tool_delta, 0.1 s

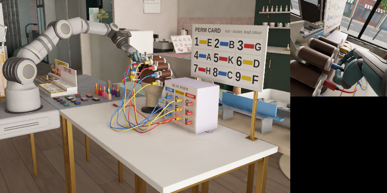R -35 227 1597, 41 88 24, 49 1 -87, 1, tips 11 29 89, 15 49 91, 6 38 52. Base. Camera 486, 0 25 97, 100 0 0

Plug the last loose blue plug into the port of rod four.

R498500499500500499499t504509496i503489495m500500500 B500500500
